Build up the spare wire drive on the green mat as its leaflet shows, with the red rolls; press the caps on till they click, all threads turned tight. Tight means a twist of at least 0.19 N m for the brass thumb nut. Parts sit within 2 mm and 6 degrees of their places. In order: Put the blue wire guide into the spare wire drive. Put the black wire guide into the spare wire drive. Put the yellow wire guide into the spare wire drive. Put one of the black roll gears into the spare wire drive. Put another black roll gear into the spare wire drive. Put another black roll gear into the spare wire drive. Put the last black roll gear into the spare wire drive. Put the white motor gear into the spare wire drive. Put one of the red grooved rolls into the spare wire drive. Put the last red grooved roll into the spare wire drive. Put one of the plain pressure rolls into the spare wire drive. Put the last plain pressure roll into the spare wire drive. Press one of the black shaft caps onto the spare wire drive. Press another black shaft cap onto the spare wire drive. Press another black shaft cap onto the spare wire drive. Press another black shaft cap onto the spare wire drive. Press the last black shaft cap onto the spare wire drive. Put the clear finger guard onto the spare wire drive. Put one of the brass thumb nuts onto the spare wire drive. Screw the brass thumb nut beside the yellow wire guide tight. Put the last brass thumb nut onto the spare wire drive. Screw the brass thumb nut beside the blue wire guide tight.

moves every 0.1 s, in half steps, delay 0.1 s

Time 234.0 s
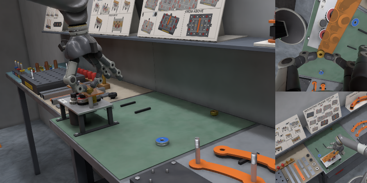C516 R457562486505600504570494571019t500476658i530619662m500519660r470617663e388473412

R501502498500590500500i500501499
R501502498500584500500
R500500500500550500500
Ri500499500
hold
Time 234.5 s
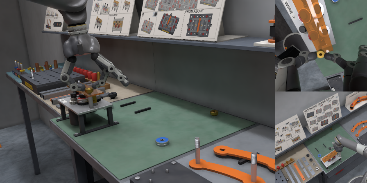C516 R457562486506600500599494514019t500476658i530619662m500519660r470617663e389473413

Ri500498501
R500502500500508500500
R500502500500546500500
R501502498500582500500
R501502498500596500500e497502518
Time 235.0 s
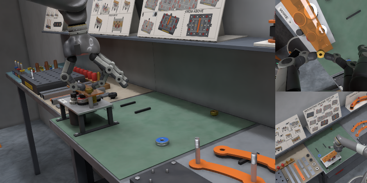C516 R457562486506600499599494491019t500476658i530617663m500519660r470617663e389473414

R501502498500598500500
R500502500500606500500
R500502500500604500500
R500502500500602500500
R500500500500602500500
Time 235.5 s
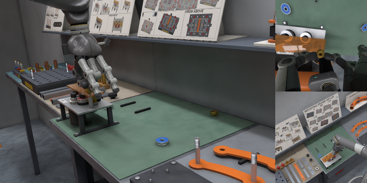C516 R456562486503600495550495414019t500476658i530617663m500519660r470617663e389474418

R500500500499602502500
R500502500500602500500
R500502500500602500500
R500502500500602500500
R500502500500600500500
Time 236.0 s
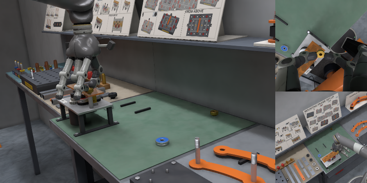C516 R456563486497600495455494411019t500476658i530617663m500519660r470617663e389475420

R500500500500596500500
R500500500499564502500
hold
R500502500500502500500
hold
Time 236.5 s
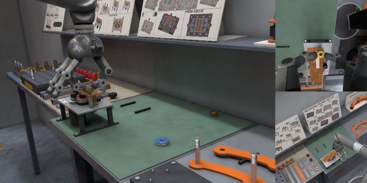C516 R456563486494600497414494450019t500477658i530617663m500519660r470617663e389475421

Rm500496498
R500500500500498500500t500501499m500498499
R500500500500496500500t500499500m500501500
R500502500500492500500t500498500m500502500
R500502500500488500500t500497500m500503500
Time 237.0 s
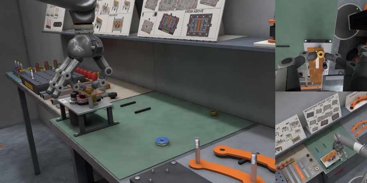C516 R456563486495600497415494448019t500476658i530617663m500519660r470617663e389475421

R500500500500458500500
R500500500500422500500t500499500i500501499m500502500r500501499
R501500498500404500500t500501500i500504497r500505497
R500500500500400500500i500506495r500506495
R500498500500398500500i500506496r500505496
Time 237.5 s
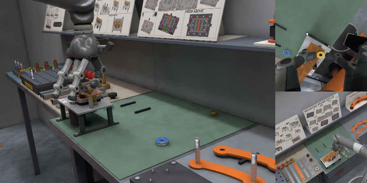C516 R456563485497600495461494408024t500474658i530619661m500522660r470621661e390475421

R500498500500400500500i500504497r500502498
R500500500500400500500r500505496
R500500500500400500500
R500500500500400500500i500501499
R502500501500400500500
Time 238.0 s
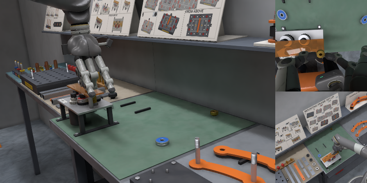C516 R456563486503600495554494416024t500475658i530624658m500522660r470624658e389474418

R502500501500402500500
R500500500500404500500
R498500499500404500500
R500500500500404500500
R502500501500430500500
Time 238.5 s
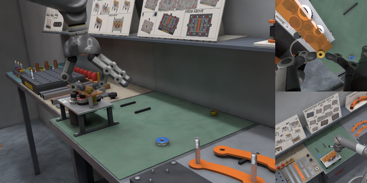C516 R457563486506600499600494494024t500475658i530625657m500522660r470625657e388473414

R502500501500470500500
R500500500
hold
hold
R500500500500476500500
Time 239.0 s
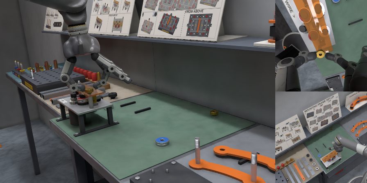C516 R457563486506600500598494517024t500475658i530625657m500522660r470625657e388473413

R500500500500438500500
R500500500500416500500
R500500500500410500500
R499500502500408500500
R499500502500410500500
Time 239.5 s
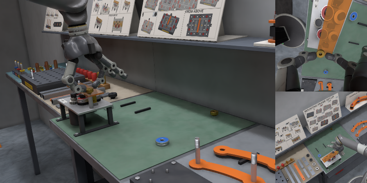C516 R457563486505600504567494574024t500475658i530625657m500522660r470625657e388473412

R500500500499412502500
R500500500499414502500
R499500502500414500500
R498500499500412500500
R498500499500412500500
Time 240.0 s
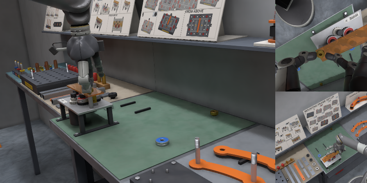C516 R456563486500600506489494599024t500475658i530625657m500522660r470625657e389473413

R499500502500412500500
R500500500500412500500
R500500500500410500500
R500500500500408500500
R498500499500412500500
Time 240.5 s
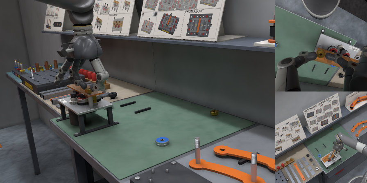C516 R456563486495600504417494556024t500475658i530625657m500522660r470625657e390474415

R500500500500444500500
hold
hold
hold
Rt500505500m500495500
R500500500500504500500
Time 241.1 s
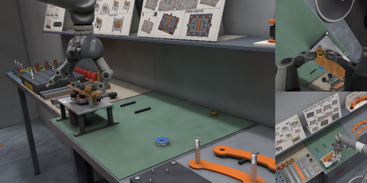C516 R456563486494600502404494526024t500475658i530625657m500522660r470625657e391474416

R500500500500508500500t500499500m500495500
R498500499500516500500t500502499i500499501m500496498r500499501
R500502500500546500500t500503498i500496503m500495497r500497502
R500502500500576500500i500495505m500495497r500496503
R500500500500588500500i500495504r500496503
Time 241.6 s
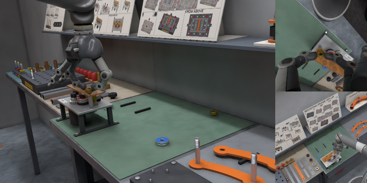C516 R456563486495600503410494543019t500476658i530624658m500519660r470624658e391474415

R500500500500592500500i500496503r500496504
R500500500500592500500i500497502r500496503
R500500500500588500500t500504499i500498502m500494498r500496503
R502500501500586500500t500504498i500498502m500493497
R502500501500588500500t500505498i500497503m500492497r500497502
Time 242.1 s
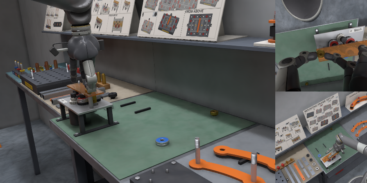C516 R456563486499600506474494596019t500477658i530618663m500519660r470617663e389473413

R502502501500588500500
R502502501500586500500t500506497i500499501m500491496r500497502
R502502501500586500500t500507497i500502499m500490495r500497502
R502502501500588500500
R502502501500590500500t500508496i500501499m500489494r500497502
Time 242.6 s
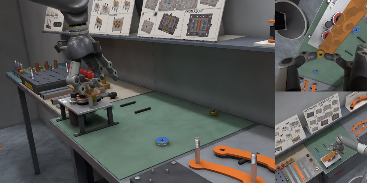C516 R456563486504600504555494584019t500477658i530616665m500519660r470613665e389473412

R502502501500592500500
R501502498500592500500t500509496i500499500m500487494r500497502
R501500498500576500500
R502500501500540500500m500486493r500497502
Rt500510495i500503497m500485492r500497502
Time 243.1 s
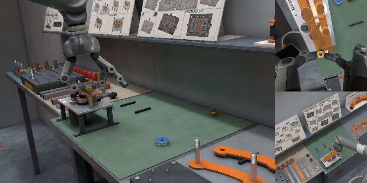C516 R457563486506600500599494516019t500477658i530611668m500519660r470610668e389473413

hold
Rt500511494i500504497m500484491r500497502
R500502500501514498500t500512494m500483491r500496502
R501502498501552498500
R501502498500584500500i500503498m500481490r500496502
